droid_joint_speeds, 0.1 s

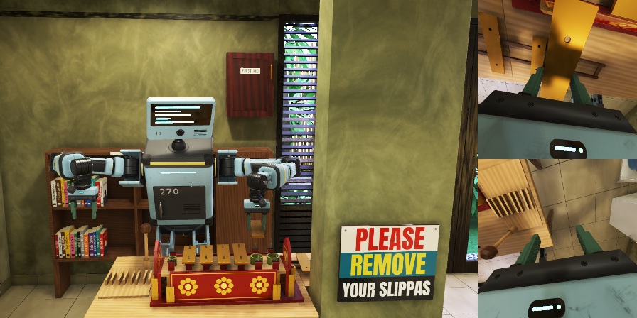R joints 138 64 -102 104 -80 95 -140, 480 -368 1014, 0 0 -100, -1 -100 0, 70. L joints 130 69 -104 115 94 -87 42, 445 359 939, -1 0 -100, -5 -100 0, 52. Torso joints 404. Base. Camera 2189 156 1538, -98 7 -17, 7 100 1

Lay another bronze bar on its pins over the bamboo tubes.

[0.02, 0.01, 0.01, 0.01, 0.01, 0.01, 0.00, 0.37, 0.02, -0.50, 0.02, -0.98, 0.12, -0.07, -0.42, 0.64, -0.005, 0.000, 0.000, 0.00]
